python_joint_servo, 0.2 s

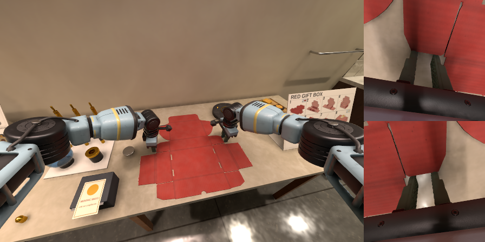R joints 103 24 -106 54 91 -68 -71, 637 -251 13, 5 -5 -100, 97 22 4, 24. L joints 103 22 -106 72 84 -72 -31, 572 153 13, 3 7 -100, -99 -10 -4, 24. Torso joints 447. Base. Head 0 42. Camera 173 1 567, 74 0 -67, 0 -100 0
right.servo_j([1.793, 0.415, -1.845, 0.935, 1.581, -1.194, -1.245])
right.gripper.move(0.024)
left.servo_j([1.806, 0.376, -1.850, 1.263, 1.470, -1.251, -0.538])
left.gripper.move(0.024)
torso.move(0.447)
base.move(0.000, 0.000, 0.000)
head.move(0.000, 0.733)

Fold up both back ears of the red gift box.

right.servo_j([1.825, 0.500, -1.869, 1.134, 1.497, -1.079, -1.112])
left.servo_j([1.829, 0.401, -1.874, 1.389, 1.352, -1.190, -0.406])
